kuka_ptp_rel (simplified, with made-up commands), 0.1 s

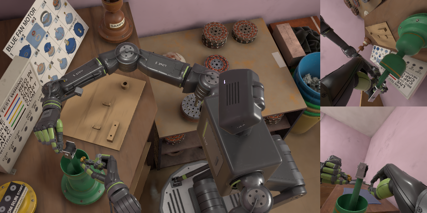R joints 96 38 -101 58 18 62 102, 597 -101 308, -6 88 -46, 35 45 82, 3, tips 15 34 124, 16 58 126, 7 45 62, -11 43 56, -22 42 51. L joints 82 39 -69 108 99 -32 -115, 520 -37 294, 79 -61 -5, 58 73 36, 0, tips 15 -39 124, 16 -54 126, 6 -45 64, -10 -42 57, -22 -41 52. Torso joints 321. Base. Camera 436 454 1433, -15 -48 -86, -97 26 3

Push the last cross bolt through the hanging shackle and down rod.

R: PTP_REL {A1 0.07, A2 0.39, A3 0.05, A4 0.90, A5 -0.02, A6 -0.50, A7 -0.10}
R: GRIP(0.0)
